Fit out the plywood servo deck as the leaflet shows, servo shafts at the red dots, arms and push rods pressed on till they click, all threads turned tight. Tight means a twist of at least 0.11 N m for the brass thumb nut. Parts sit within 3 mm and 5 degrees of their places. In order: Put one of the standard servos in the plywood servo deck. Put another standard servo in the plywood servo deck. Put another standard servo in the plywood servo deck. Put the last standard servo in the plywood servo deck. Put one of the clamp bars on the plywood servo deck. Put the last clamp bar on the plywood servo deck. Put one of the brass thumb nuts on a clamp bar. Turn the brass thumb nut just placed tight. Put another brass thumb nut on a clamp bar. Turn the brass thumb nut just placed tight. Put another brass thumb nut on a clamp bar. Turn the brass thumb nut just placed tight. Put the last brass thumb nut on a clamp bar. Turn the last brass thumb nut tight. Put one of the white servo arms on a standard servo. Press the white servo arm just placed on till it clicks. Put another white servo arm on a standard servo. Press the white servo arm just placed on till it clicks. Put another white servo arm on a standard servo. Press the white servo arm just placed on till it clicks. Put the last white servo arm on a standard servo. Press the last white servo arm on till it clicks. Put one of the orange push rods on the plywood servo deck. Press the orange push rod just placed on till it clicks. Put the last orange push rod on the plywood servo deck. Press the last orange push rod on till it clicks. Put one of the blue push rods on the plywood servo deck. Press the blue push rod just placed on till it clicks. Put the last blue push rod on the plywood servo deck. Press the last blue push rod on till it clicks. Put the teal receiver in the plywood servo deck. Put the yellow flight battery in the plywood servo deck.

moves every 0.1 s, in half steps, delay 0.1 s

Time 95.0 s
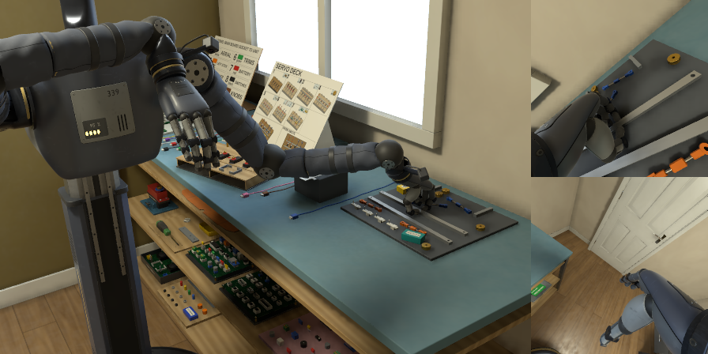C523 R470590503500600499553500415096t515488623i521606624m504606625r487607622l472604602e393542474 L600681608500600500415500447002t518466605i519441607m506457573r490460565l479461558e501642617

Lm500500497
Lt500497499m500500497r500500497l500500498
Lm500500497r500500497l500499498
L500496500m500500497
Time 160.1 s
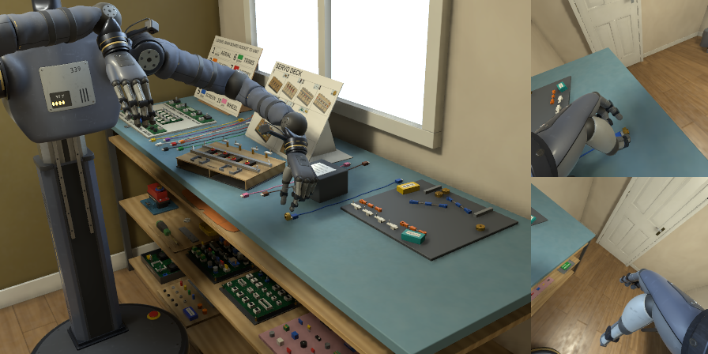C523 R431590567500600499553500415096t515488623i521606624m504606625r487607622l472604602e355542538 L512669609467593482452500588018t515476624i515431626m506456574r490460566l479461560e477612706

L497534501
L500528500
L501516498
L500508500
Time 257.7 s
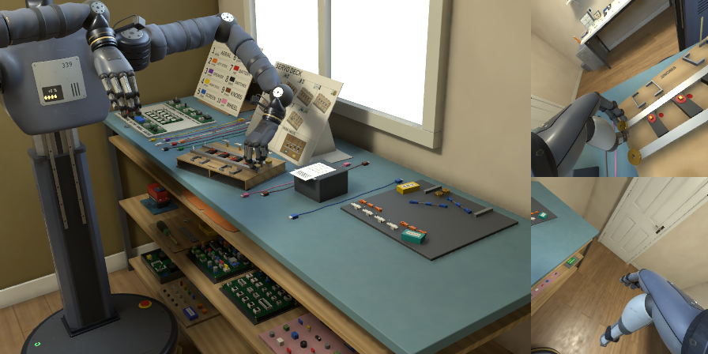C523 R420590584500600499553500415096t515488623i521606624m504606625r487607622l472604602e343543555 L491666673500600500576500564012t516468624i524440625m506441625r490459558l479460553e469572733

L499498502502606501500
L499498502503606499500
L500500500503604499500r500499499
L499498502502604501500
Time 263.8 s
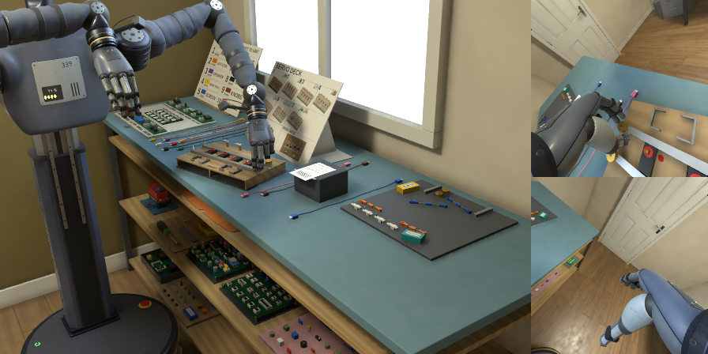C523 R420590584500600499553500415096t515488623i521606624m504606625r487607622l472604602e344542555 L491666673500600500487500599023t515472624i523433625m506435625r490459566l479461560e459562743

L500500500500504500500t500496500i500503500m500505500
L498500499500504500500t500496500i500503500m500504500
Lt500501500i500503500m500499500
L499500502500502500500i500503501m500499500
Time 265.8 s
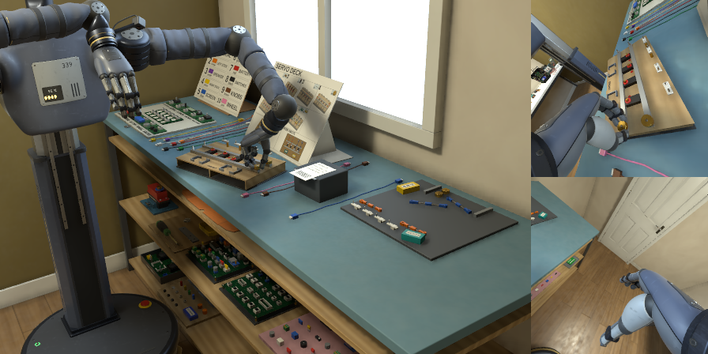C523 R420590584500600499553500415096t515488623i521606624m504606625r487607622l472604602e343543555 L491666673500600499591500459012t516468624i524440625m505440625r490459557l479460552e479580718

L499498502500602500500
L499500502500602500500
L499500502501602498500
L499500502501602498500t499484494r500499499
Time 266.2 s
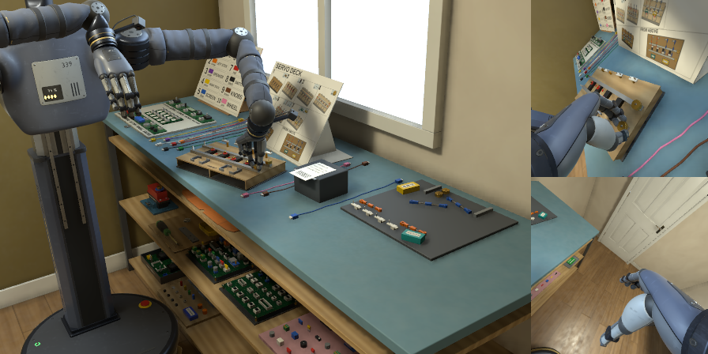C523 R420590584500600499553500415096t515488623i521606624m504606625r487607622l472604602e344542555 L491666672500600500528500404012t515467624i524440625m505440625r490458556l478459551e480581714

L499500502500602500500
L499500502500600500500
L499498502500600500500
L499498502500602500500
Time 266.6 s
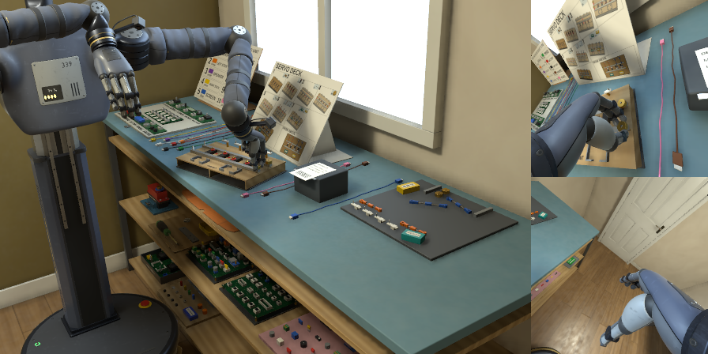C523 R420590584500600500553500415096t515488623i521606624m504606625r487607622l472604602e344542555 L491666672500600500455500411012t515468624i524440625m505440625r490457556l478459551e479580718

L499500502500602500500
L499500502498602499500e457470567
L501498503498596499500
L501498503498574499500e458470554
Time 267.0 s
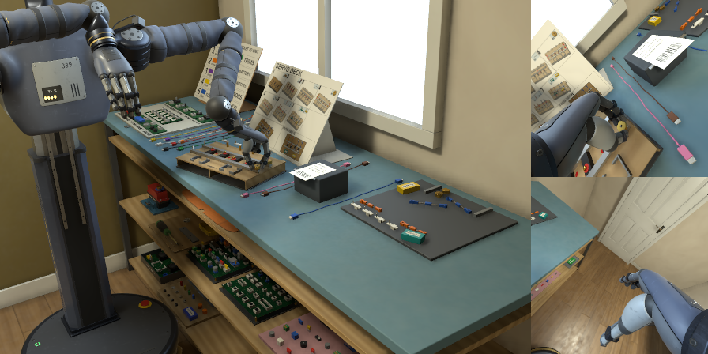C523 R420590584500600500553500415096t515488623i521606624m504606625r487607622l472604602e343543555 L490666672500600500406500466012t515467624i524440625m505440625r490457556l478459551e472575729

L501498503500546500500
L502498501500522500500
hold
L502498501497500501500
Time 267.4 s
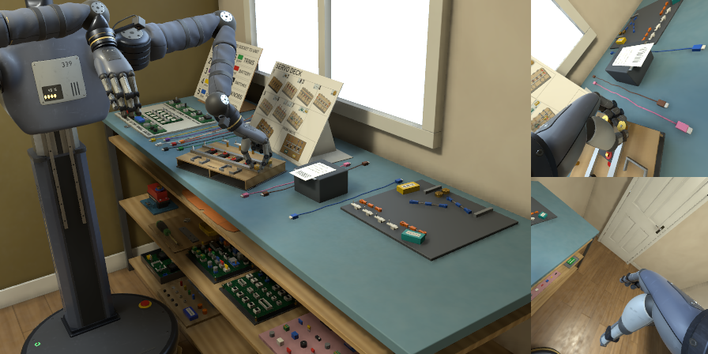C523 R420590584500600499553500415096t515488623i521606624m504606625r487607622l472604602e344542555 L490666672500600501400500496012t515467624i524440625m505440625r490457556l478459551e466570736

hold
Lt499486495i499505498m501507497
L502498501500498500500t499489497i499504499m500505498
L499498502t500496499i500501499m500502499
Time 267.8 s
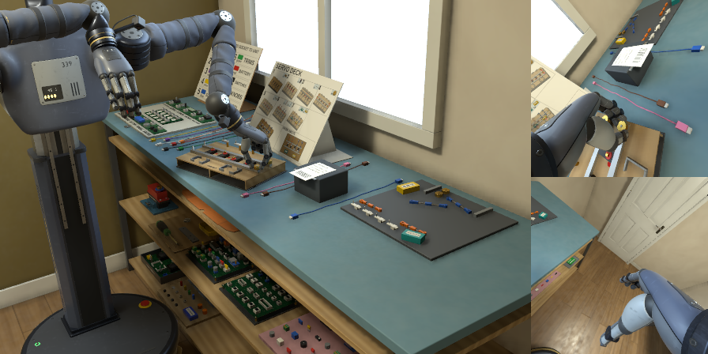C523 R420590584500600499553500415096t515488623i521606624m504606625r487607622l472604602e344542555 L490666673500600500400500496012t515468624i524440625m506440625r490457556l478459551e466570737

L499498502500494500500t500501500i500499500m499499500
L499498502500484500500t500502500i500498500m500498500
L500498500500470500500t500503500i500497500m500497500
L498498499500442500500t500503500i500496500m500496500
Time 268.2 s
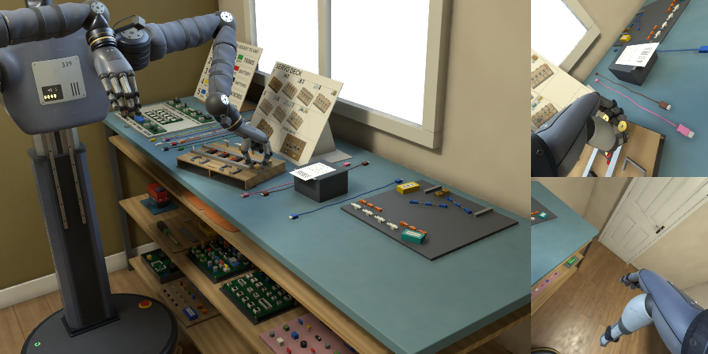C523 R420590584500600499553500415096t515488623i521606624m504606625r487607622l472604602e344542555 L490666673500600500401500487017t515470624i524438625m505439625r490457556l478459551e467571736

L499500497500414500500
L499502497500400500500m500497500r500501502l500501502
L499500497500396500500t500501500i500499500m501498500r500502506l501502505
L498500499502396501500t500501500i500499500m501498500r500501504l500501504
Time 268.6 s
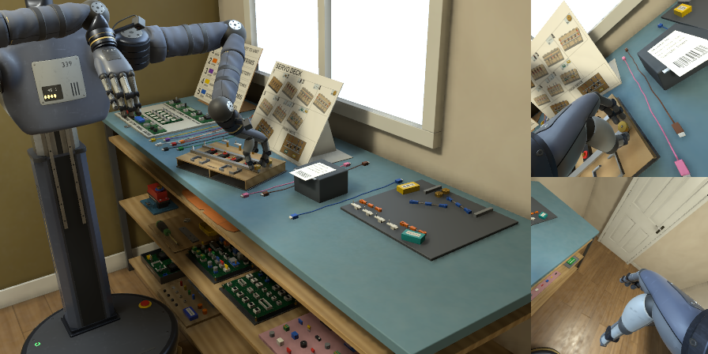C523 R420590584500600499553500415096t515488623i521606624m504606625r487607622l472604602e344542555 L491666673500600499427500431023t515472624i524434625m505434625r490458557l478459552e474576726

L498500499502396501500r500502504
L501500498500396500500r500501505l500500502
L501500498500396500500
L500500500499396502500r500499503
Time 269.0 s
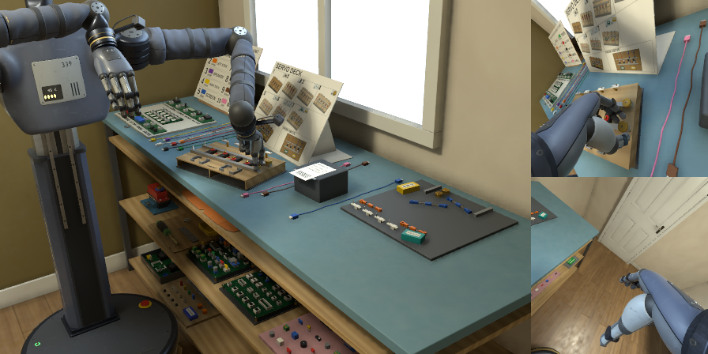C523 R420590584500600499553500415096t515488623i521606624m504606625r487607622l472604602e344542555 L491666672501600500496500400024t515473624i524433625m506433625r490460563l478460556e480580716

L500500500499398502500r500500502l501500502
L500500500500398500500r500500501
L500498500500398500500
L501500503499398502500l500500501
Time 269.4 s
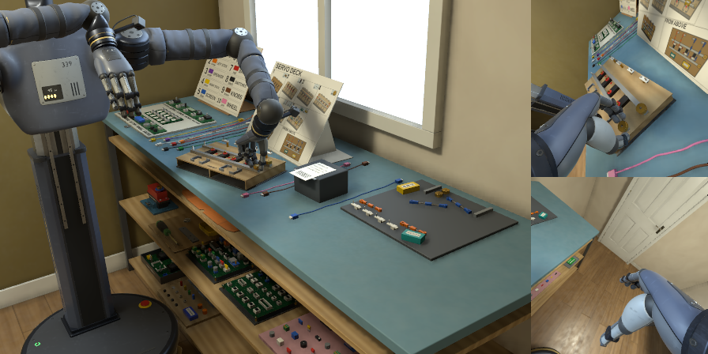C523 R420590584500600499553500415096t515488623i521606624m504606625r487607622l472604602e344542555 L491666672501600501566500425025t515473624i524433625m506433625r490460566l479460558e480581714

L501500503499398502500
L499500502500398500500
L500498500498398499500l500501501
L501498503498398499500e472476551
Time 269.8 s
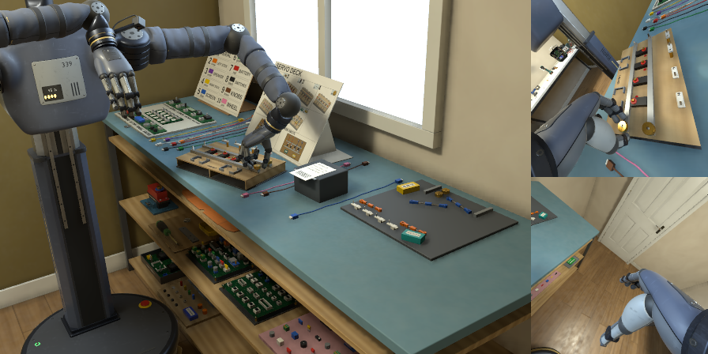C523 R420590584500600499553500415096t515488623i521606624m504606625r487607622l472604602e344542555 L491666672500600501600500492025t515473624i524433625m506433625r490460566l478460559e478579720

Re500502500 L501500503498398499500e465478558
L498500503498398499500
L497500501498398499500
L496500502500398500500e450476559
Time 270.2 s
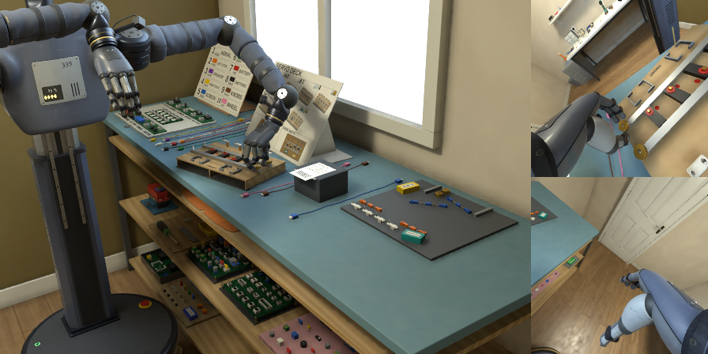C523 R420590584500600499553500415096t515488623i521606624m504606625r487607622l472604602e343543555 L491666673500600500578500563025t515473624i524433625m506433625r490460566l478461560e471574731

L496500502498398499500
L495500501498398499500
L495500501501402498500
L497500498499426497500
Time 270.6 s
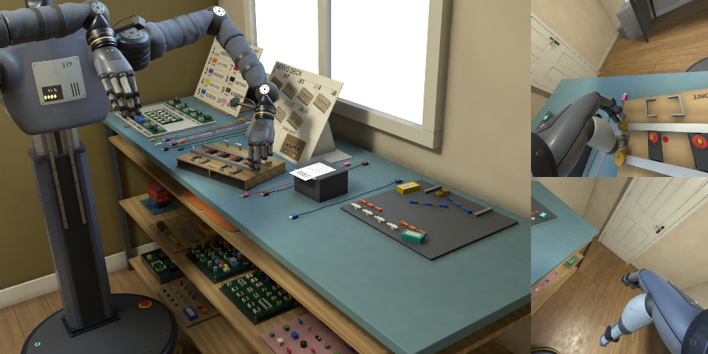C523 R420590584500600499553500415096t515488623i521606624m504606625r487607622l472604602e344543555 L491666673499600501513500599025t515473624i524433625m506433625r490460566l478461560e461568742

L498500496498454499500
L497500498498478499500
L498500499
hold
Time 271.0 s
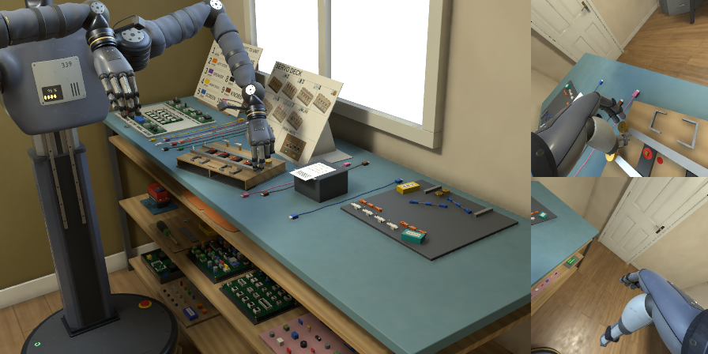C523 R420590584500600499553500415096t515488623i521606624m504606625r487607622l472604602e344543555 L491666673499600500482500598025t515473624i524433625m506433625r490460566l478461560e458561743

hold
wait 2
Lt500496500i499503500m500505500
hold
Lt500496500i500503500m500505500
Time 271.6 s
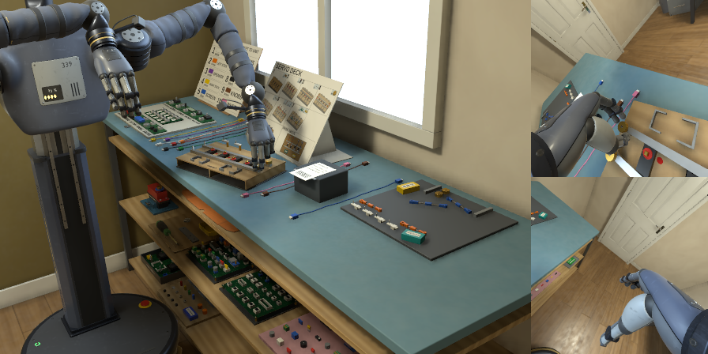C523 R420590584500600499553500415096t515488623i521606624m504606625r487607622l472604602e344543555 L491666673500600500482500598023t515473624i524434625m506434625r490460566l478461560e458561743

Lt500496500i500503500m500505500
Lt500501500i500503500m500505500
Li500503501m501500500
Li500504501m500499500
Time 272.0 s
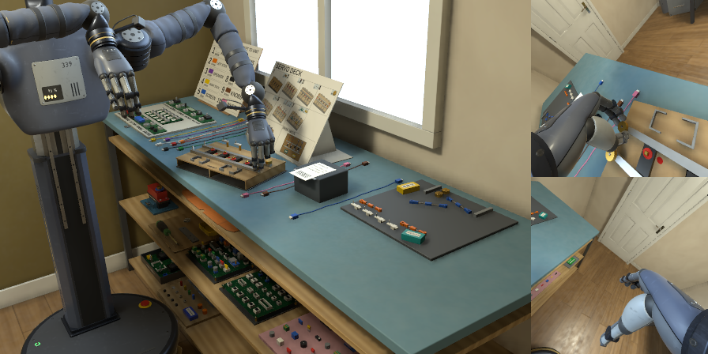C523 R420590584500600499553500415096t515488623i521606624m504606625r487607622l472604602e344543555 L491666673500600500483500598016t515470624i524438625m506440626r490460566l478461560e458561743

Li500505500
Lt501494499i499502499m499504499
Lt501487497i499505497m500508497r500500497l501499498
Lt501489498i499504498m500507498l501499497
Lt501488497i499506498m500506498r500500497
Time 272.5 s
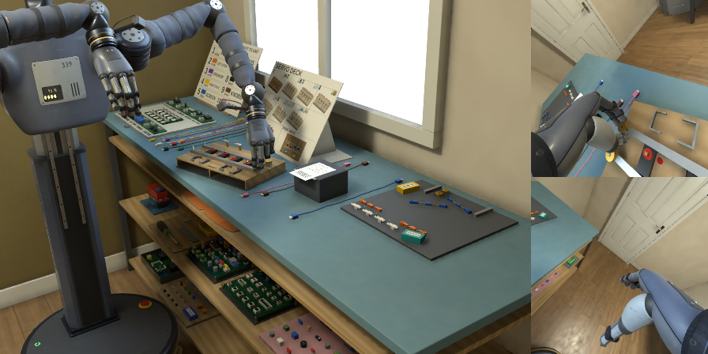C523 R420590584500600499553500415096t515488623i521606624m504606625r487607622l472604602e344543555 L491666672500600500483500598014t515470624i524440626m506440625r490460565l478461559e458561743

L500500500500508500500t501487496i499507498m499507497r500500497l501499498
L499500502500522500500t502485495m499508496r500500497l501500498
L500500500500546500500l500500498e502532504
L500500500500580500500t501487496r500500497l500500498
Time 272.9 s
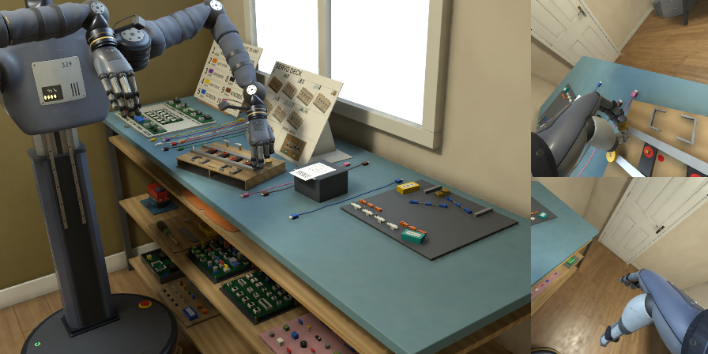C523 R420590584500600499553500415096t515488623i521606624m504606625r487607622l472604602e344543555 L491666673500600500490500599012t515468624i524440625m506440625r490460561l479460556e458563743

L498500499502602501500t500487496i498507497l500500498
L498500499502610501500t499485495i498509497m500509497r500499497l500499498
L498500499500610500500t500482494m500510496l500499498
L498500499500610500500t500480492i498510496l500499498
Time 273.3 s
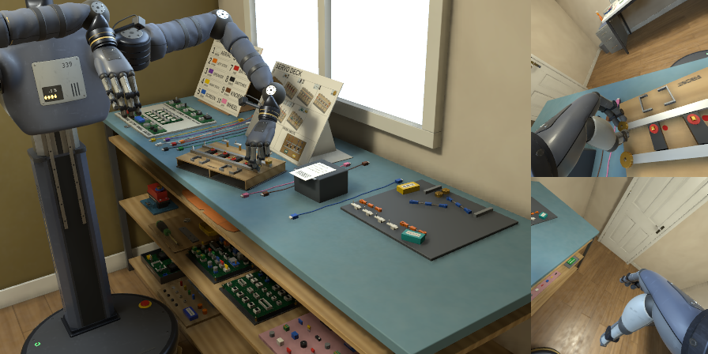C523 R420590584500600499553500415096t515488623i521606624m504606625r487607622l472604602e343543555 L491666673500600500555500584012t516468624i524440625m506441625r490460559l479460553e465571738

L499500502502610501500m500510495r500499499
L499500502502610501500l500499499
L498500499502610501500t499480493r500499499
L497498501503610499500t499483494i498509497m500509496r499499499
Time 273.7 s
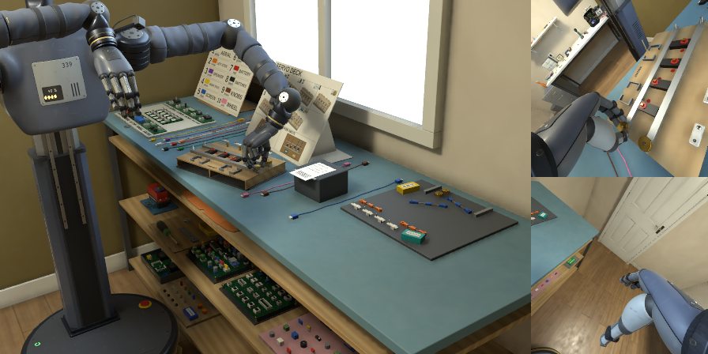C523 R420590584500600499553500415096t515488623i521606624m504606625r487607622l472604602e343543555 L491666673500600499599500517011t516468623i524440625m506441625r490459557l478459551e475577725

L499498502501610498500t498485495i499508498m500508497r499499499
L500500500500610500500t499482494i499508497m500509496r500499499e520508463
L500500500502610501500t500480493i498509497m500510495
L500498500501610498500i498509497r500499500
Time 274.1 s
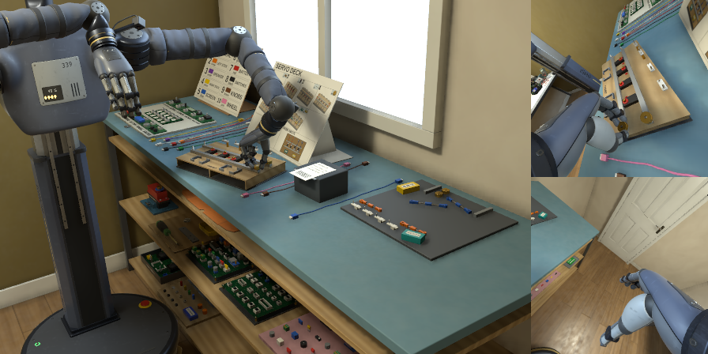C523 R420590584500600499553500415096t515488623i521606624m504606625r487607622l472604602e344543555 L491666673500600499580500440012t515468624i524441625m506441625r490458556l478458551e480580716

L499500502501610498500m500511495
L499500502501610498500t500480493
L500498500500610500500t499483494i499507497m500509496
L500498500500610500500t498486496i499506498m500507497
